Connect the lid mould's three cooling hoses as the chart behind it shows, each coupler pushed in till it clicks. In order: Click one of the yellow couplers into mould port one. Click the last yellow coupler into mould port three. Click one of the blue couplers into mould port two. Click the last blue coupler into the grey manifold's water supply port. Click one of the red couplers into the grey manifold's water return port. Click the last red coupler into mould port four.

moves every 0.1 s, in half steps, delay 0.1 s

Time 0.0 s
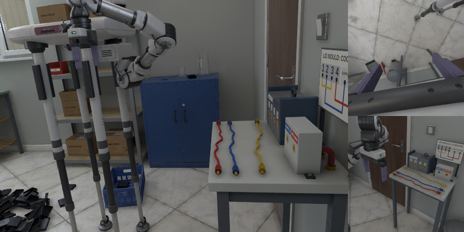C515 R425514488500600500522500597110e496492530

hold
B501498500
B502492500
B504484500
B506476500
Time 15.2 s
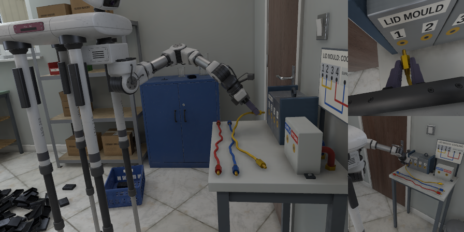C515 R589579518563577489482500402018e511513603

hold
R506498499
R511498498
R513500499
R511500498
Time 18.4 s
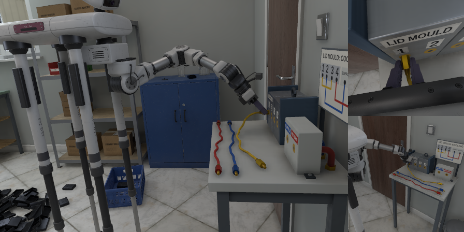C515 R597579517563576489482500402018e514515599

hold
hold
hold
R491488504
R479474501500502500500
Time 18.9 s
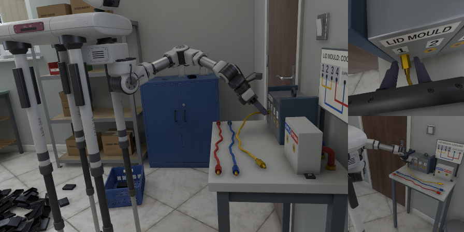C515 R597579517563577489482500402034e514515599

R461460482500512500500
R447456456500524500503e485470504
R446464427500534500500e496474491
R451478404500538500506e514488477
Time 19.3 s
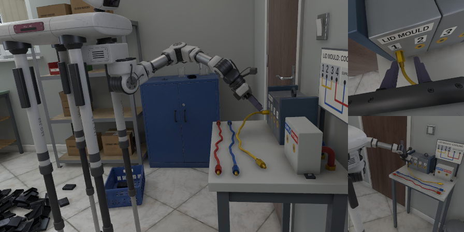C515 R589572513562576483474500403034e511510601

R457488391500540502500e527500465
R460492387500542502505e533508459
R460494387498542500500e532506454
R462496388498540500505e535512449
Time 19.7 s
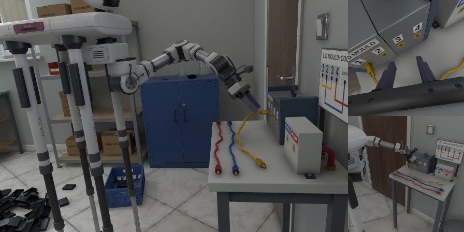C515 R580569492555577467448500415045e516509595

R461500390500540500500e536514445
R461502390500540500500
R461506390500540500500
R463512390498540500500
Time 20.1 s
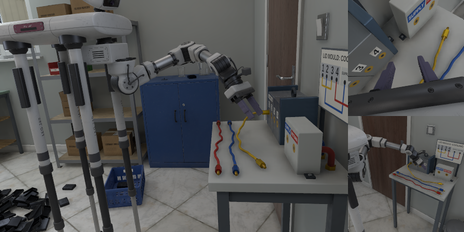C515 R572568468543577452425500434050e523512583

R464522393498540500500
R465532399500540500500
R471546417500540500500
R478554439498540500500
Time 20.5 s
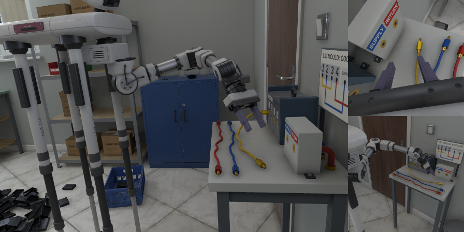C515 R564573446527577442409500458050e530519568

R488548466498536500500
R493532486500528500500
R497516497500516500500
hold
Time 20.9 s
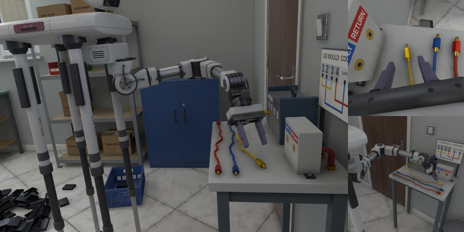C515 R561582437511577437402500482050e533530562

hold
hold
R502506492500500500494
R502514482500500500490
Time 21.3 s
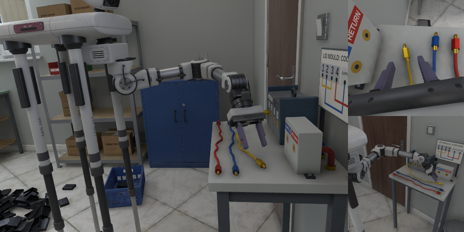C515 R561583437510577436401500485050e533532562

R503528472
R506534468500500500485
R503536470
R503532478
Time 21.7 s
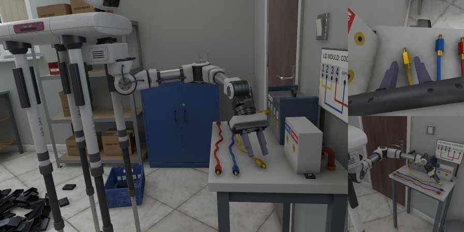C515 R562589431509577436401500485035e534534556

R503524486
R502516492
hold
hold
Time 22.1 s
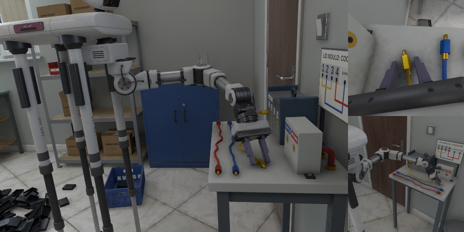C515 R562593428509577436401500485035e535537553

hold
R500500500500500500464
hold
hold
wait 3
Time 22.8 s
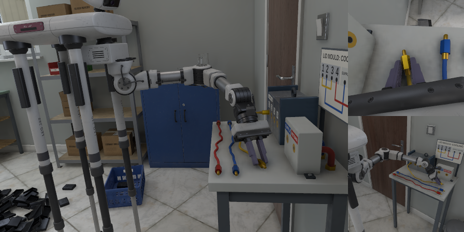C515 R562593428509577436401500485019e535537553

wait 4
R500488500
R501474502500498500500
R504454515500486500500
R511442531500472500500
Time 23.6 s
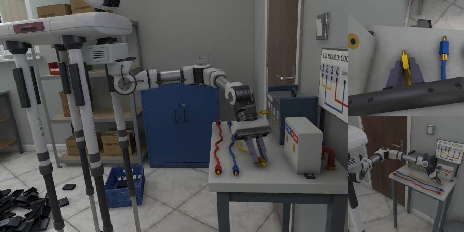C515 R562591429510577436401500485018e535536553

R516446553500462500500
R521462573500458500500
R524478586500454500500
R526488589502454500500
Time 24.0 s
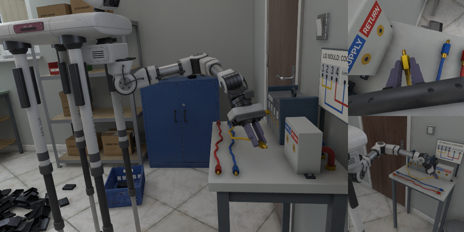C515 R565581439525576441408500461018e533524561

R526494589502454500500
R525498591500454500500
R525500593500454502500e480480549
R525500593500454502500e480480540
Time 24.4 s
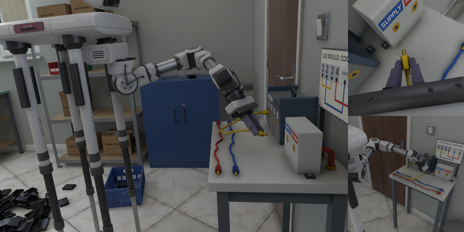C515 R570579458544576452426500433018e529518573

R525502591502454500500
R525502591502454500500
R528502587502454500500
R532502582500454500500
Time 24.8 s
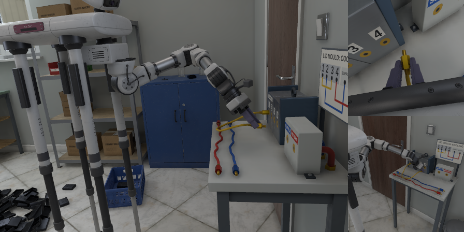C515 R576579477556577469452500412018e525514581

R536502562500460500500
R537500542500468500500
R529500517502482500500
R520500503
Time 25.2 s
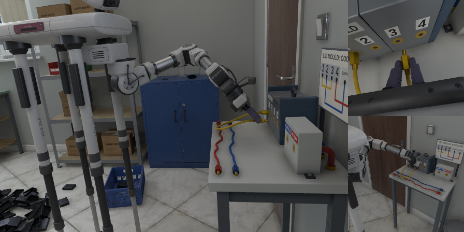C515 R583579491563577486479499402018e523514584

R511500498
hold
hold
hold
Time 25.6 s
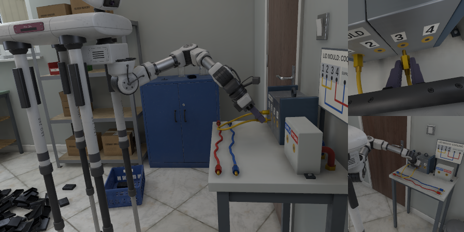C515 R585579491563577488482500402018e524514582

R505498497
R511498497
R513498497
R511500497
R511500497
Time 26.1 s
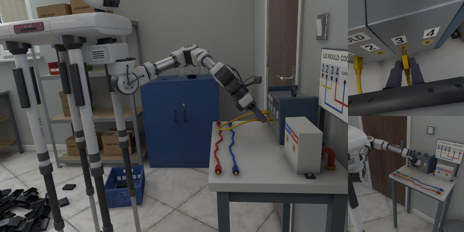C515 R587579491563577488482500402018e524515582

R511500498e501496494
R513500499
R511498498
R509500498499500498500
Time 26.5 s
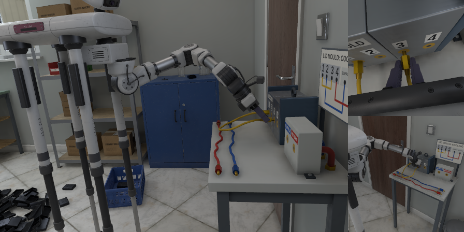C515 R589579490563577489482500402018e525514581

hold
hold
R515500497
R526500496
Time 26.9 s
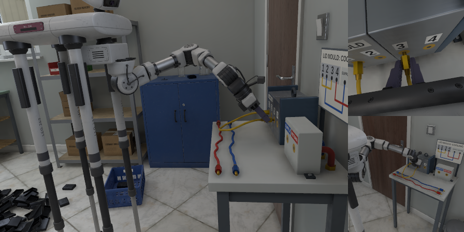C515 R590579490563577488482500402018e525515580

R530498495
R532498495
R532500495
hold
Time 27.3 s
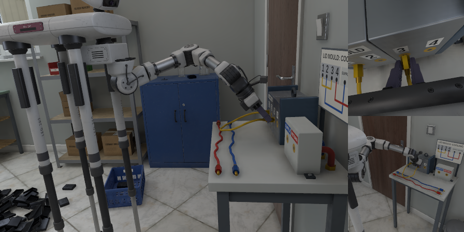C515 R591579490561578489482500402018e526515579

hold
hold
R515500499
R506500499
R500500500
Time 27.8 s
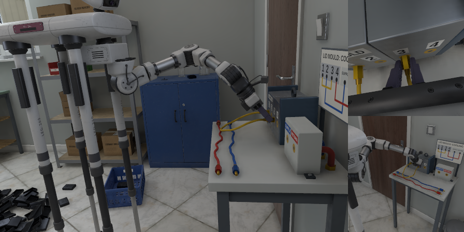C515 R592579490562578489482500402018e526515579

R496498501
hold
R496498501
hold
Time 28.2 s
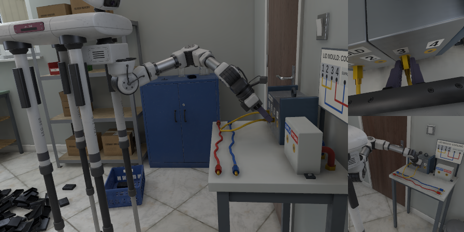C515 R592579490563577488482500402018e526515580

hold
R498498501500500500516
hold
R498500500
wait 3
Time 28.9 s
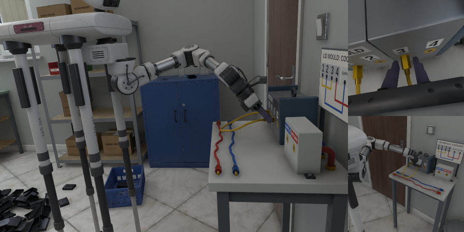C515 R592579490563576488482500402034e525516580

hold
hold
R493492502
R486482505500496500500
R474468512500482500500
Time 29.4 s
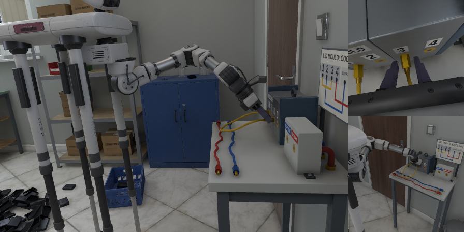C515 R591578490563576488482500402034e525515580

R464460522502466500506
R458460537502452500500e498482489
R456470553500446500514e501498496
R459480566500442500500
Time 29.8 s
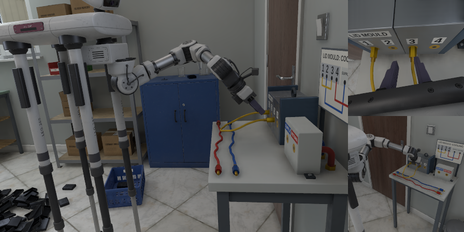C515 R583570496564577505508500400034e524510579

R462486573502440500518
R461492575502440500500
R463496575500442500504
R463500577500442500500
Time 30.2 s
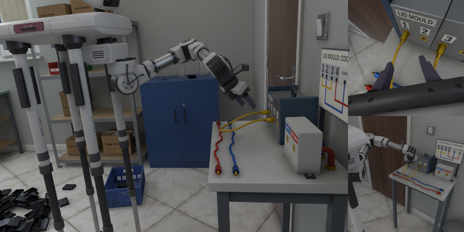C515 R575568511557576531548500412060e523508579

R463504577501440502500
R464512573501440502500
R466522570502442500500
R471532559502442500500e500498498
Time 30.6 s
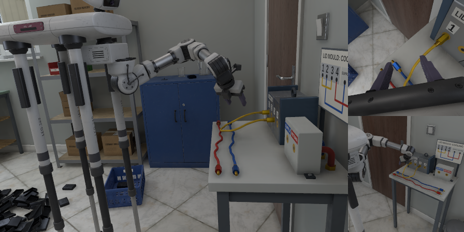C515 R567569526539577551580500439060e522508582

R479538542500442500500e503494486
R486532523500450500500e509502480
R491522510500460500500e511506480
R497510503500478500500e506500485
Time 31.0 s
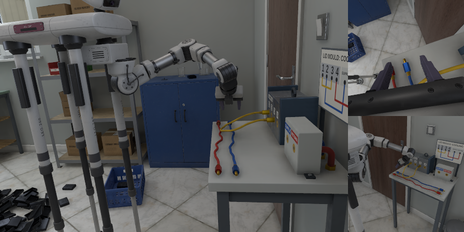C515 R563576534517577562596500473060e523509580

R500504500
hold
hold
R498508500500500500476
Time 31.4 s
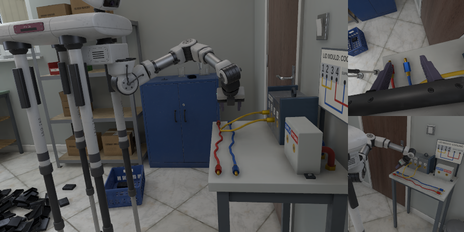C515 R563577534513576563598500480060e524509578

R496520501500498500500
R494534501
R494542501500498502500e506506493
R494544501e504494484
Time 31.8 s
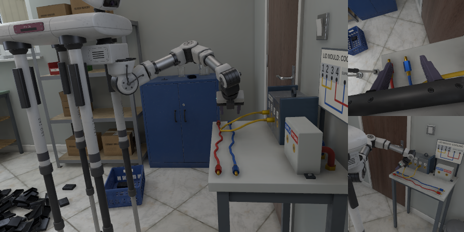C515 R562582534513577563598500481055e525511578

R496542501500498500500e505500487
R498540501500498500500
R500534500
R500524500
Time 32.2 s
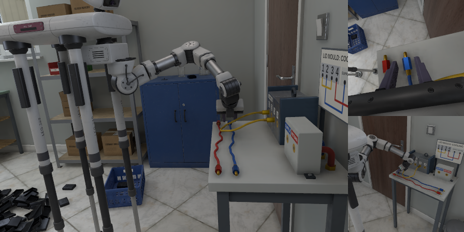C515 R561591534511576564598500482036e526512576

R498514500
hold
hold
R500500500500500500464
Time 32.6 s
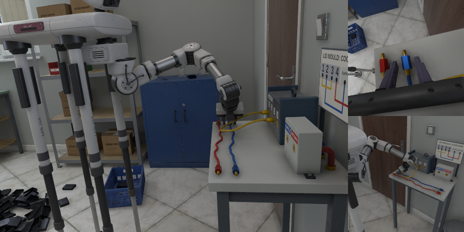C515 R561593534511577563598500482036e527514576

hold
hold
hold
hold
hold
